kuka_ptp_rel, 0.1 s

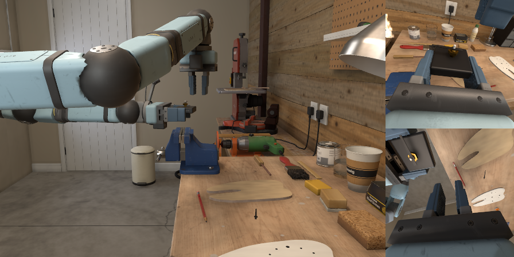R joints 91 53 -72 78 87 -108 -9, 671 -468 274, 0 0 -100, 56 -83 0, 21. L joints 71 -22 -77 48 -14 -11 78, 685 -392 202, 56 -83 0, -83 -56 0, 55. Torso joints 277. Camera 32 -1099 341, 69 70 -19, 72 -70 -1

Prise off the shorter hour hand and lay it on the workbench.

R: PTP_REL {A1 0.24, A2 -1.23, A3 -1.43, A4 0.47, A5 0.61, A6 1.23, A7 1.80}
L: PTP_REL {A1 -0.99, A2 -0.15, A3 0.64, A4 -0.27, A5 -1.20, A6 0.34, A7 -0.19}
L: GRIP(45.4)
SET_torso({t1 6.9})
